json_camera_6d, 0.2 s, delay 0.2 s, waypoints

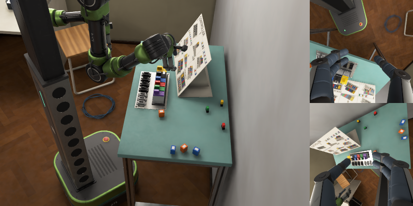R 77 -181 1384, 27 37 89, -21 92 -32, 51, tips 0 -34 146, 12 34 147, -12 34 147. L -258 -318 1808, 5 72 70, -16 -68 71, 61, tips 0 39 146, 12 -39 147, -12 -39 147. Base. Camera 1303, 1 -68 -73
{"right": {"position": [0.077, -0.181, 1.384], "rotation": [0.939, 0.100, -0.328, -0.210, 0.924, -0.320], "gripper": 0.051, "thumb": [0.000, -0.034, 0.146], "index": [0.012, 0.034, 0.147], "middle": [-0.012, 0.034, 0.147]}, "left": {"position": [-0.258, -0.318, 1.808], "rotation": [-0.987, 0.144, -0.077, -0.156, -0.683, 0.714], "gripper": 0.061, "thumb": [0.000, 0.039, 0.146], "index": [0.012, -0.039, 0.147], "middle": [-0.012, -0.039, 0.147]}, "base": [0.000, 0.000, 0.000]}

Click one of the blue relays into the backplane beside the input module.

{"right": {"position": [0.082, -0.063, 1.370], "rotation": [0.884, 0.096, -0.458, -0.343, 0.800, -0.493], "gripper": 0.051, "thumb": [0.000, -0.035, 0.146], "index": [0.012, 0.033, 0.147], "middle": [-0.012, 0.033, 0.147]}, "left": {"position": [-0.258, -0.318, 1.809], "rotation": [-0.987, 0.144, -0.077, -0.156, -0.683, 0.714], "gripper": 0.061, "thumb": [0.000, 0.039, 0.145], "index": [0.012, -0.038, 0.147], "middle": [-0.012, -0.039, 0.147]}, "base": [0.000, 0.000, 0.001]}
